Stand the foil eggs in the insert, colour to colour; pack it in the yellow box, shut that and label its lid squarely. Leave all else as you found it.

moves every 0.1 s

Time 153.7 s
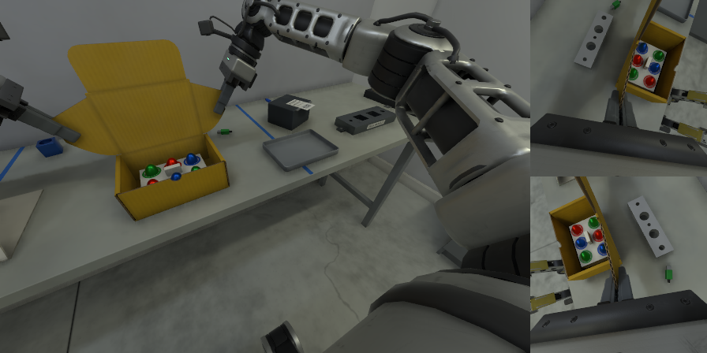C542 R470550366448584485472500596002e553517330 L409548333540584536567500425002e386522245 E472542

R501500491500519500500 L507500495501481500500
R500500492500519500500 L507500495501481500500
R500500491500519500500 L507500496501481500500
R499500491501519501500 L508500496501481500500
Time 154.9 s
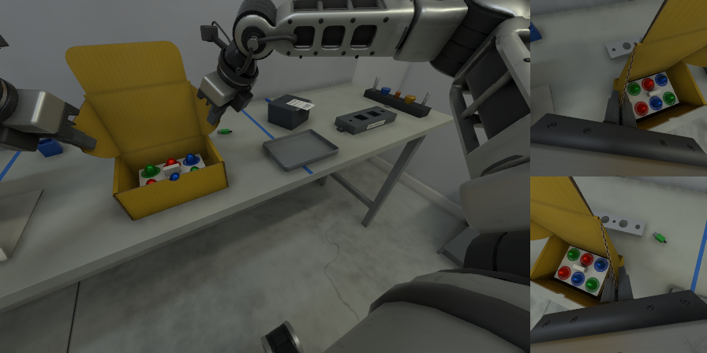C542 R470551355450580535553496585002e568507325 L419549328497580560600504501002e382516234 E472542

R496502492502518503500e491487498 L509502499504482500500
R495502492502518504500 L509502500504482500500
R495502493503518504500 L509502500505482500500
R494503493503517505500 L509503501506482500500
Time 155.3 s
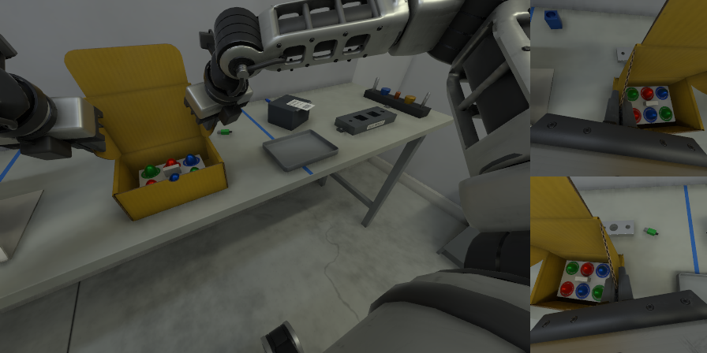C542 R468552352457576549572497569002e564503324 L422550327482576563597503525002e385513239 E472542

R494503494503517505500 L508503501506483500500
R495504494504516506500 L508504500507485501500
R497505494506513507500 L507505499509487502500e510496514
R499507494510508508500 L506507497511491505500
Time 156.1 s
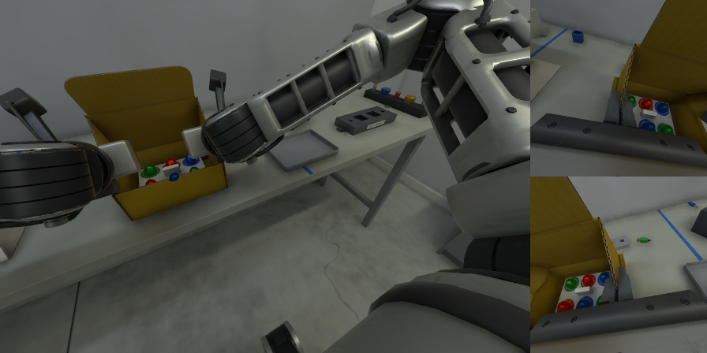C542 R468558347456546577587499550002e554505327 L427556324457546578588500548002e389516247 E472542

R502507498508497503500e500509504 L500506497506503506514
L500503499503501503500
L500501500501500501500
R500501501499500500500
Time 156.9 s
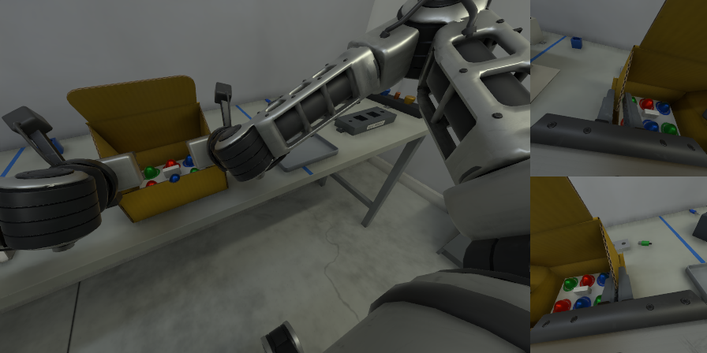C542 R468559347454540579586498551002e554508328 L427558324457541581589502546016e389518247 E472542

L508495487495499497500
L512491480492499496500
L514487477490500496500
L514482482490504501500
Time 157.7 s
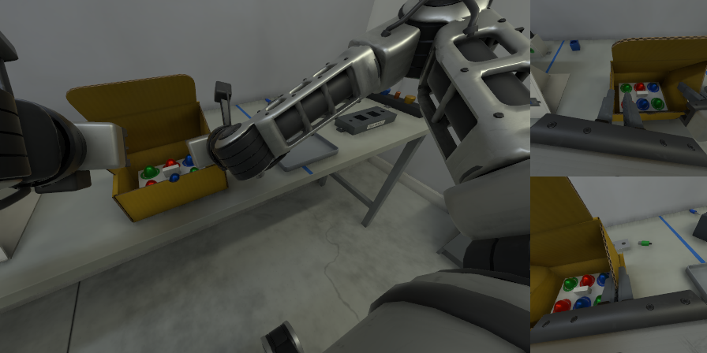C542 R468559347454541579586498551002e554508328 L437541313463556575593522529016e391504244 E472542

L509472500492512512500
L509473500493512512500
L509474501493513512500
L508475504492513512500
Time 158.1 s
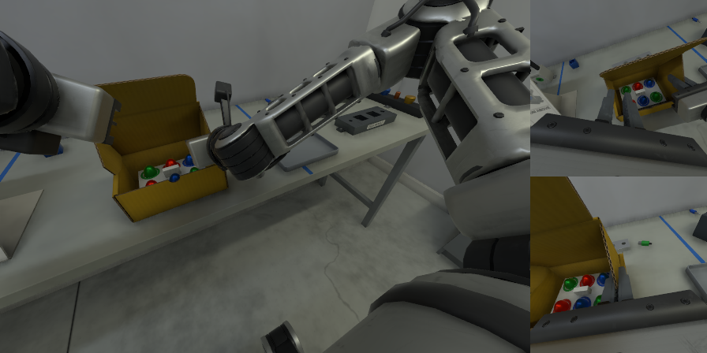C542 R468559347454541579586498551002e554508328 L441530313467558575591541509016e394497241 E472542

L508477506492513513500
L508479508493513513500
L508479510493513512500
L508480512492512512500e511487502
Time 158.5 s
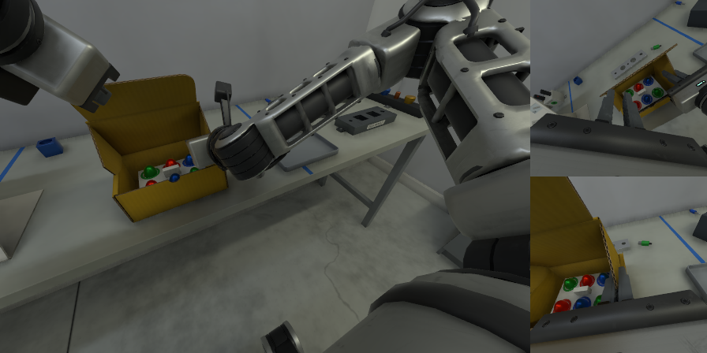C542 R468559347454541579586498551002e554508328 L444522316470560574583555489016e397492241 E472542

L508481513493512513540
L508483515493513513540
L507486518492513512532
L505490522492513512500
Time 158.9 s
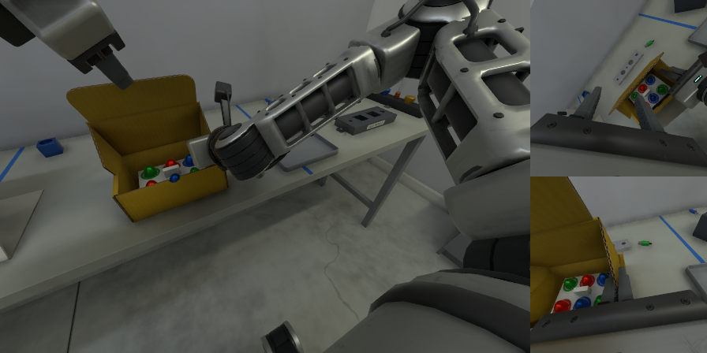C542 R468559347454541579586498551002e554508328 L448514324472563572565568465060e403488244 E472542

L504494525493513512500
L503500526493512512500
L503506524493511510500
L504516515494508506500
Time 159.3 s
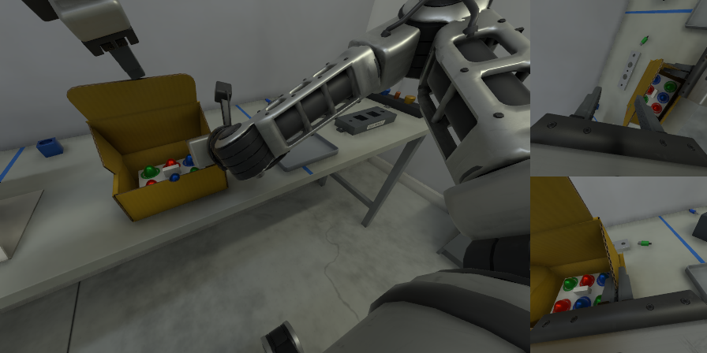C542 R468559347454541579586498551002e554508328 L449513333474566570548572450059e408488250 E472542

L504527504495504501500
L505534497495502498500
R500501500 L505531491495502497500
L504532493494501496500
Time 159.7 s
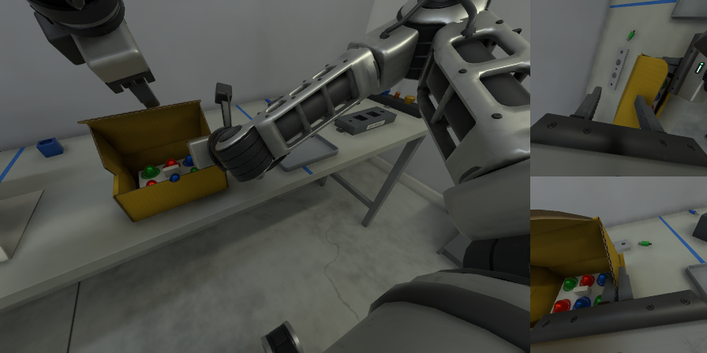C542 R468559347454540579586498551002e554508328 L452526332479572566546567441059e406492252 E472542

L501532499493501496500
L498530503493501496500
L496526506494501497500
L495522508495501497500
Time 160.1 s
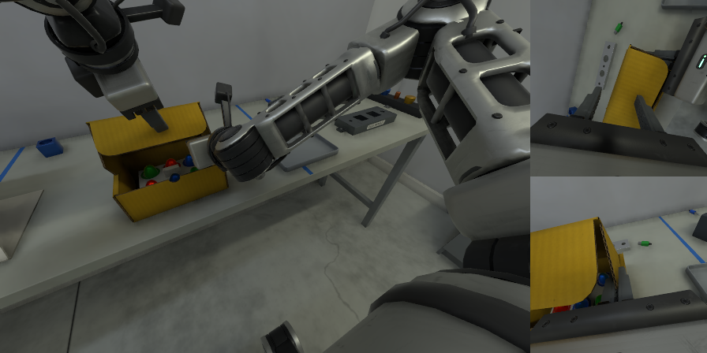C542 R468559347454540579586498551002e554508328 L451537333483579559548559435059e405498255 E472542

L495518507496500498500
L499506501497500499500
L503494495
L504485493500500499500e502490495
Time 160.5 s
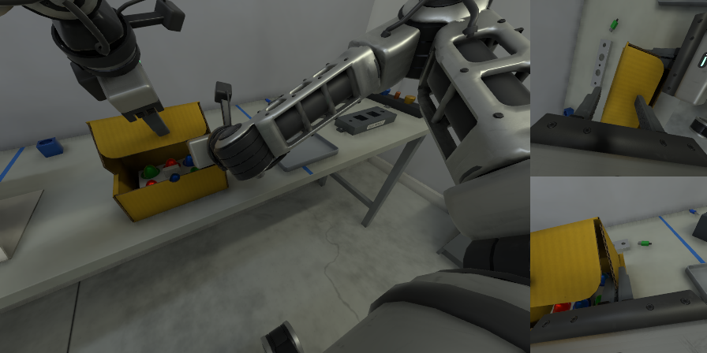C542 R468559347454541579586498551002e554508328 L451537333485582556548555432059e405499256 E472542

L503484494
L501490497
hold
hold
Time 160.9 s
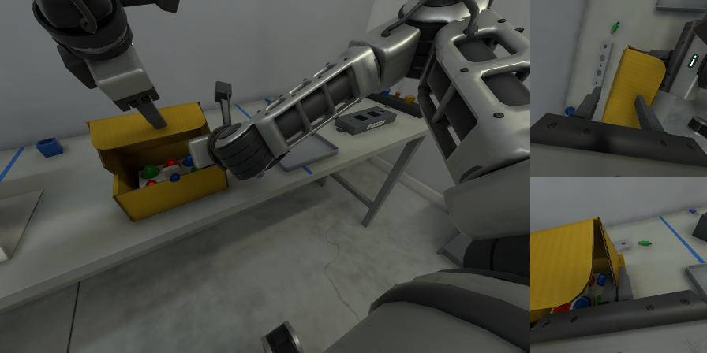C542 R468559347454541579586498551002e554508328 L452534332486582556549555432060e405497254 E472542

R500501500500500500514
hold
hold
L500500500
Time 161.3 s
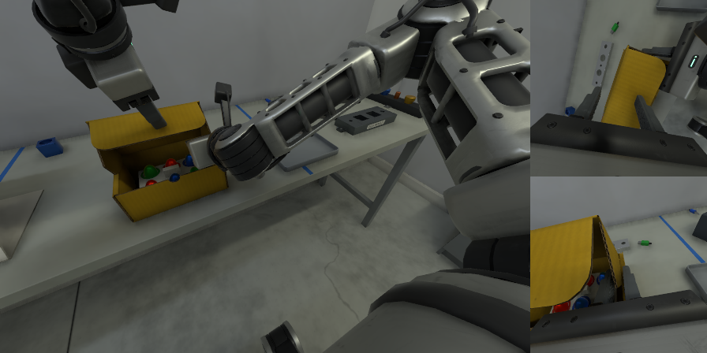C542 R468560347454541579586498551016e554508328 L452534332486582556549555432059e405497254 E472542

R500499499499500500500
R503498494497501499500
R507496488495501498500
R512494482493500497500
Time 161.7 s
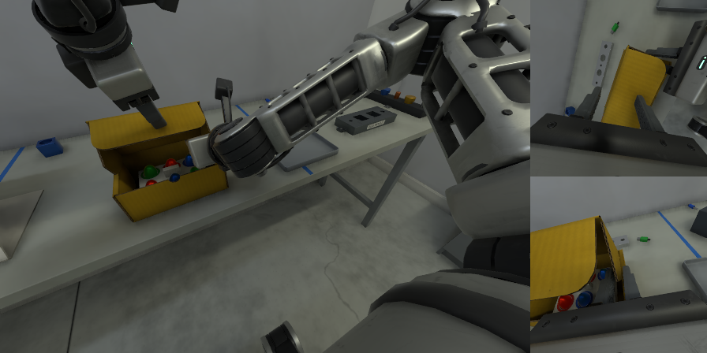C542 R470558343455546577586499551016e555507327 L452534332486582556549555432059e405496254 E472542

R515492481491499495534e514486492
R516493487491495494500
R515496496492491495500
R515498504493487496500
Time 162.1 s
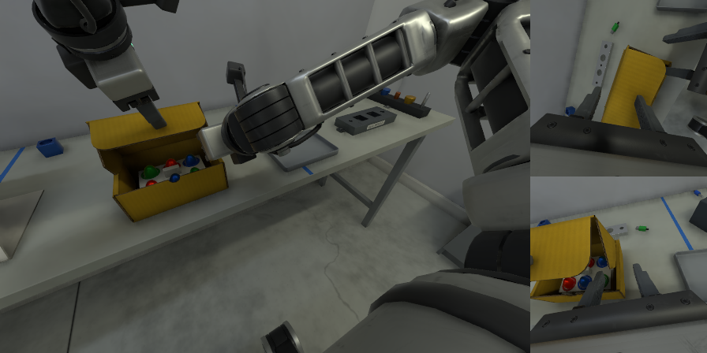C542 R476556339453558566581499559050e566503324 L452534332486582556549555432059e405497254 E472542

R514499508495484496500
R511500512496485497500
R505503514497488497500
R497506518498492498500e506503498
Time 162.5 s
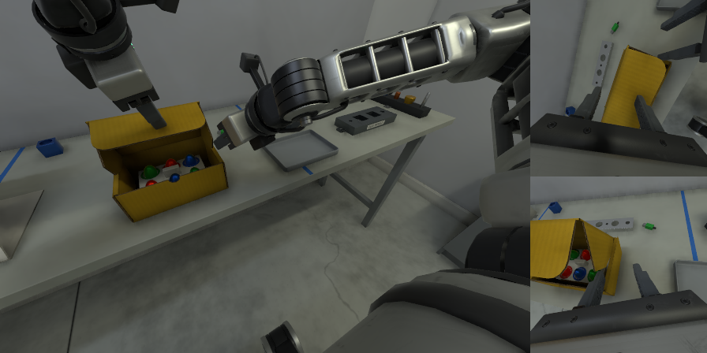C542 R480556344443564552568500574050e581508319 L452534332486582556549555432059e405497254 E472542

R491510520499495499500e494501503
R489512519e489503507
R490514515e488504508
R494513509
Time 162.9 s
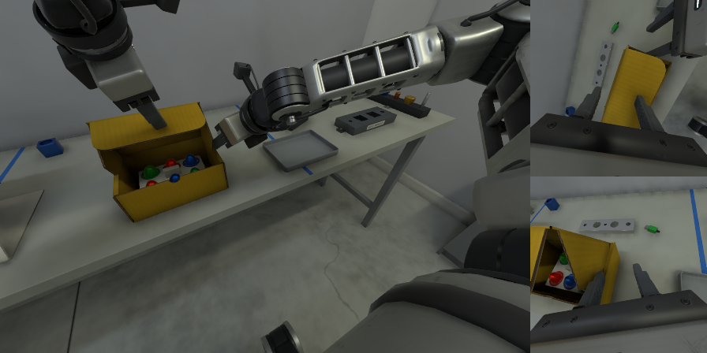C542 R476562352442564550565500576050e578509322 L452534332486582556549555432059e405497254 E472542

R498513504
R500510501
R501512501 L500502501
L499506501499500500500
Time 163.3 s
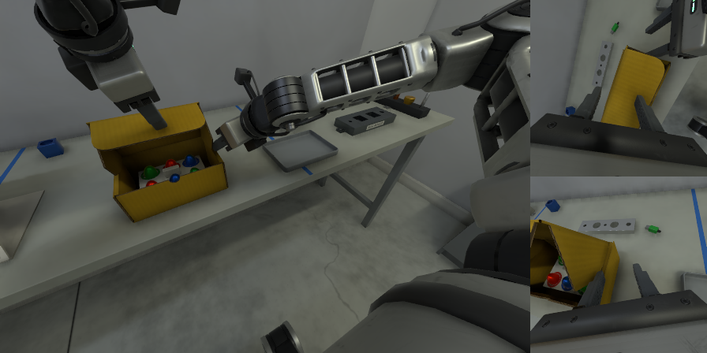C542 R475563352440563550565501576050e578511323 L452534332485581556549555432059e405497255 E472542

L499510501
L499516501498500499500
L499520502498501499500
L499521502497501499500
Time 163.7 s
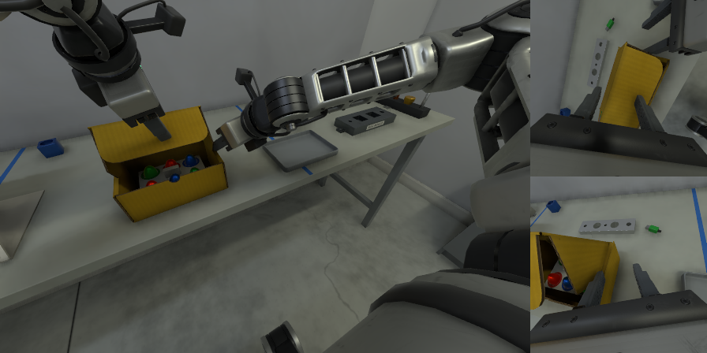C542 R475563352440562550565502576050e578511323 L452541332487583554549553431059e404499256 E472542

L499522503497500498500
L498521503496500498500
L498521504496501498500
L498520503497501498500
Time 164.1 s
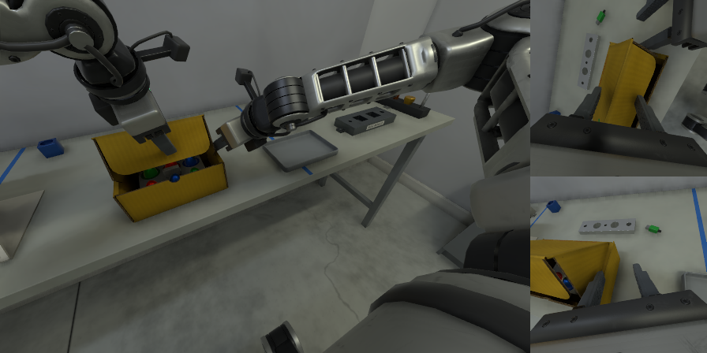C542 R475563352440562550565502576050e578511323 L451548333489586550550548428060e403504258 E472542

L499520502497501498500
L500518500497500499500
L501518499498500499500
L502517498498500499500
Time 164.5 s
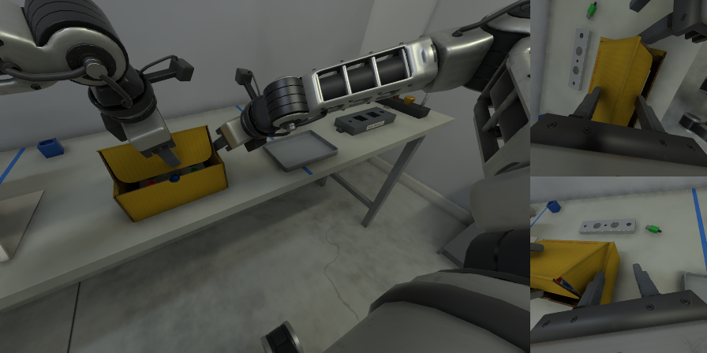C542 R475563352440562550565502576050e578511323 L452556332492588547550545426061e402507259 E472542

L502515496
L504514492
L506512489
L506508490499500499500
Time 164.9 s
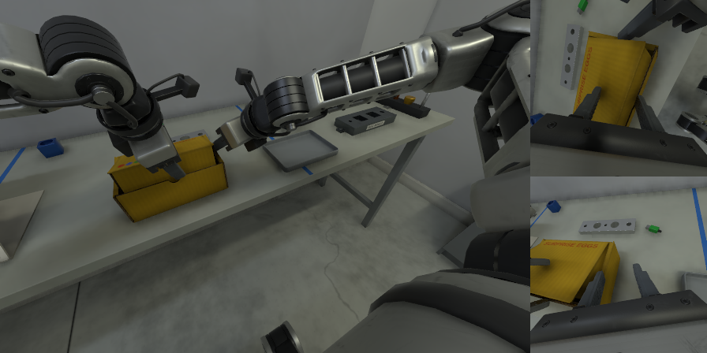C542 R475563352440562550565502576050e578511323 L454560328492588547550544426060e402508259 E472542

L504505492
L502503496
L501501499
hold
hold
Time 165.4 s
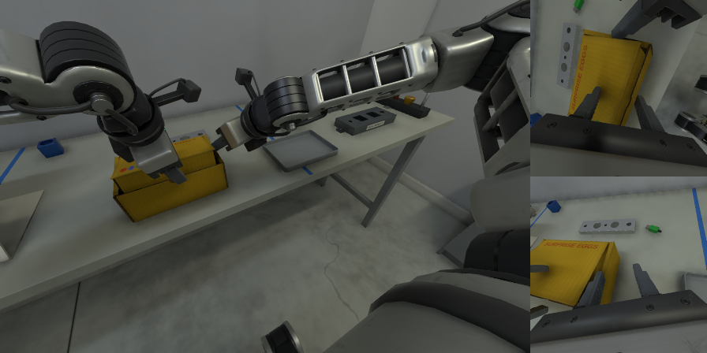C542 R475563352440562550565502576050e578511323 L455561326492588546550544425060e401509258 E472542

L501504500
L501507499500500500500
L501512498501500500500
L501514498501500501500
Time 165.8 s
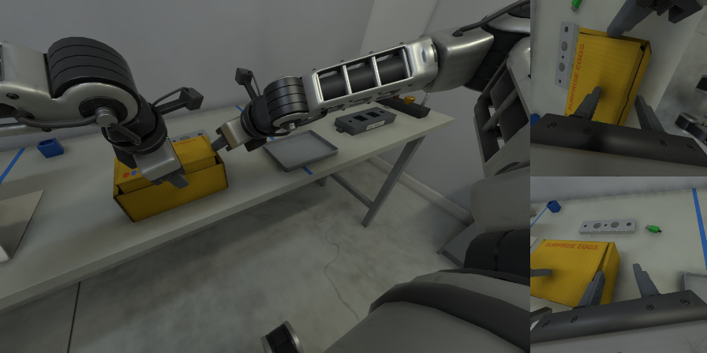C542 R475563352440562550565502576050e578511323 L455564326492588548550545426060e401510259 E472542

L501514499
L501513499501500500500
L501510499
L500506500500500500500
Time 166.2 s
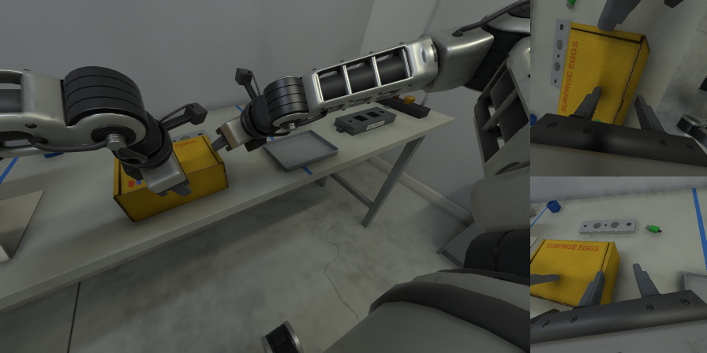C542 R475563352440562550565502576050e578511323 L456568325491587549550546427060e401512259 E472542

hold
hold
R502506501 L500499500
R502501501 L500493500e502492498
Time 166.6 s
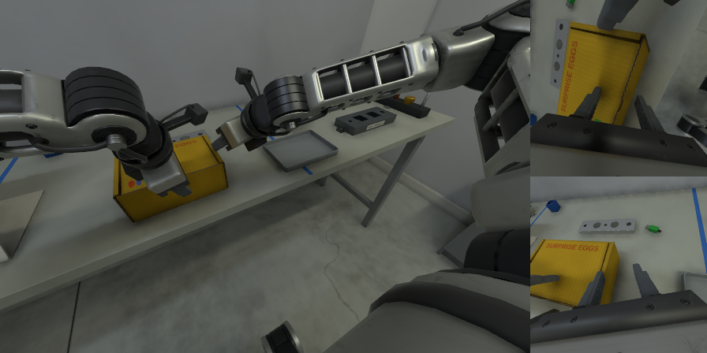C542 R476563352440563550565502576050e578511322 L456568325491587548550546427060e401511259 E472542

R503493502 L499485501
R506485504502499497500 L497480502500499499500
R517485513505495496500e515495490 L490480505499498494500
R528492522508492495474e528506487 L483482508498496490460
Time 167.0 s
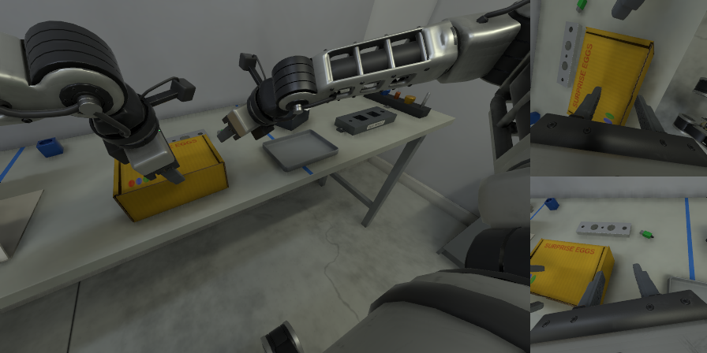C542 R481558356441564550561495579050e581509320 L453560326495588547554542427060e400508256 E472542

R536497528510490494500e534521486 L477485510497495487460
R540499530511489493500 L474486510496494485463
R542500531512488492500 L473486511496494484500
R541499532512488493500 L473486511497494484500
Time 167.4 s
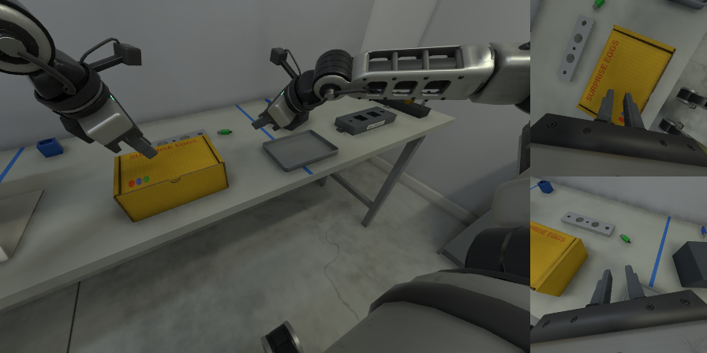C542 R498557369439562550547476585024e596517313 L442553331511590542568525431018e393512251 E472542

R541500532512488493500 L473486511497494484500
R541500532512487492500 L474486511496495485500
R541500531512487492500 L477487510497495486500
R541500531512488493500 L481490509498496489500
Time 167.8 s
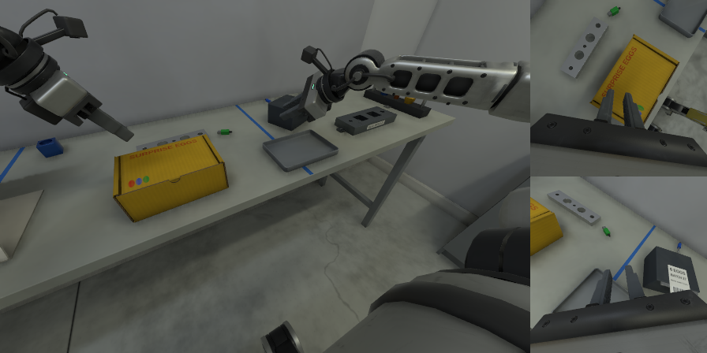C542 R516557382437559549528458586024e603524307 L431547335527588540576505436018e390515248 E472542

R541500531512488493500 L486493506498497493500
R541500531512488492500 L493496504499498496500
R541500531512487492500 L497498501500499498500
R540500530511488493500
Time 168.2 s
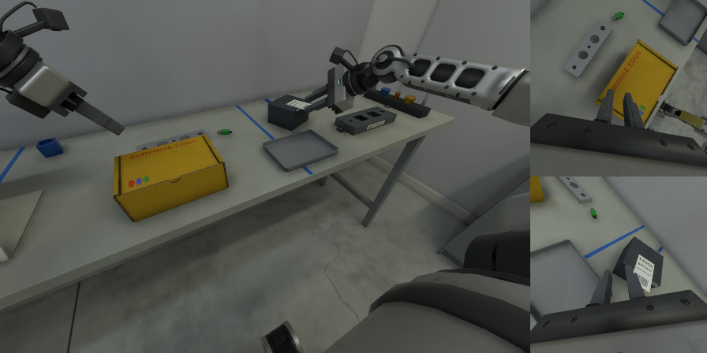C542 R534557396434558548507442581024e604526305 L428546336531586539578500437018e390516248 E472542

R535500527510489494500
R529500523509491495500
R519500515506494496500
R511500508504497497500
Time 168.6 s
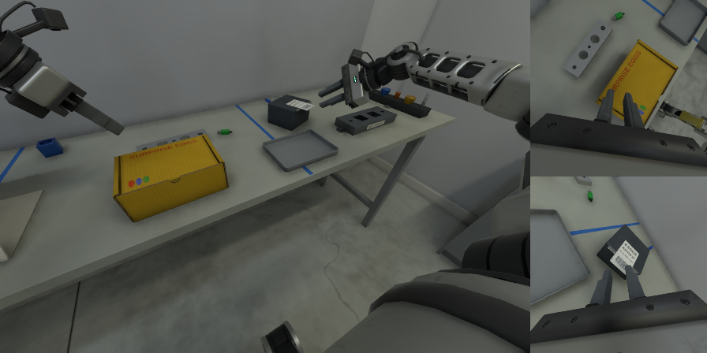C542 R545557404433557546494433574024e602527309 L428546336531586539578500437018e390516248 E472542

R505499504
R503500503501499499500
hold
hold
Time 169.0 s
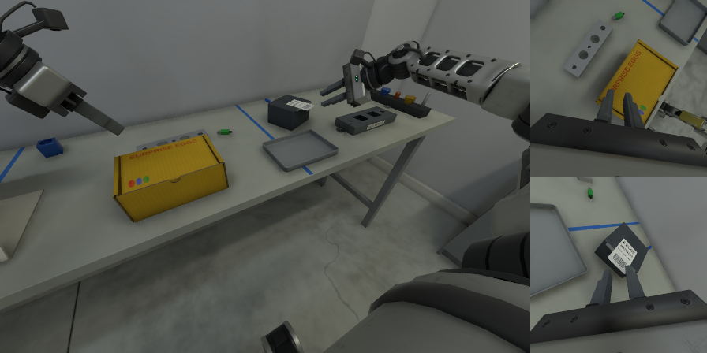C542 R546557405433558546493432573024e601526309 L428546336531587539578500437018e390516248 E472542

hold
R500502501502498499500
R499504502505496497500
R497507503508493494500
